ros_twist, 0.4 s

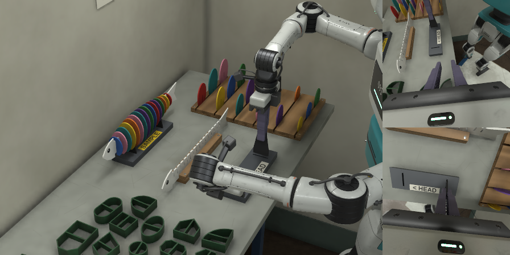R 428 -178 948, 0 0 -100, -41 -91 0, 3. L 516 170 1011, -29 -65 -71, -91 40 0, 30. Base. Camera 563 1424 2007, 4 -84 -54, -100 -5 0

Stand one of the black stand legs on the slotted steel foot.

right_twist: {linear: {x: 0.000, y: 0.000, z: -0.025}, angular: {x: 0.00, y: 0.00, z: 0.00}}
right_gripper: {position: 0.000}
left_twist: {linear: {x: 0.000, y: 0.000, z: 0.000}, angular: {x: 0.00, y: 0.00, z: 0.00}}
left_gripper: {position: 0.030}
cmd_vel: {linear: {x: 0.000, y: 0.000}, angular: {z: 0.000}}
